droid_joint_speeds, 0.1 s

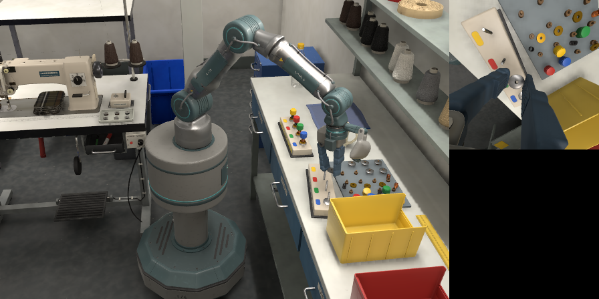R joints 30 30 87 -1 55 96, 568 -317 107, 10 -8 -99, 80 -58 13, 28. Torso joints 14. Camera 357 -1580 1025, -10 82 -56, 99 12 0

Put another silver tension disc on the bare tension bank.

[0.11, 0.04, 0.02, 0.02, -0.06, -0.12, 0.75, 0.000]
